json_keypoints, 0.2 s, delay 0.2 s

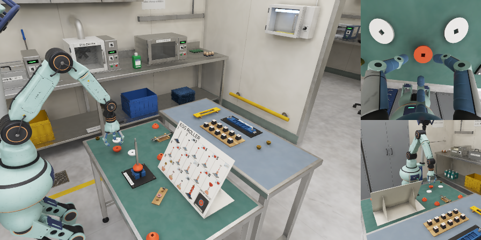R 424 31 72, 2 0 -100, -36 -93 0, 61, tips 0 -39 147, 33 19 147, -34 19 147. Base. Camera 78 -1210 902, 49 73 -48, 83 -55 1
{"arm": {"points": [422.6, 30.8, 192.2, 438.9, 68.4, 72.3, 410.0, -7.2, 72.0], "thumb": [0.0, -38.5, 146.7], "index": [33.0, 19.0, 146.6], "middle": [-33.6, 19.3, 146.7]}, "base": [0.0, 0.0, 0.000]}

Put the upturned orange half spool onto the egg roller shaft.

{"arm": {"points": [429.8, 26.4, 164.0, 464.0, 50.2, 44.3, 398.2, 2.7, 43.6], "index": [33.2, 19.1, 146.7], "middle": [-34.0, 19.3, 146.7]}}
